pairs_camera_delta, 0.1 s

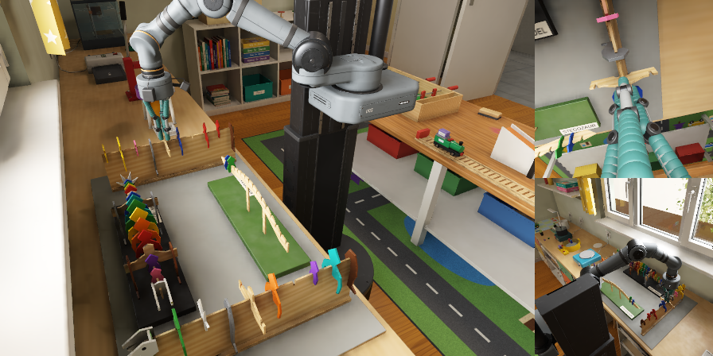R -333 -138 1181, 1 83 56, -83 -30 46, 8. Base. Camera 710, 0 -83 -56

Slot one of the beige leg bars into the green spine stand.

position x=+0 y=-20 z=-14 rotation rx=+0.0 ry=-0.1 rz=+0.0 grip=-8 | base forward=+0 left=+0 turn_left=+0.0
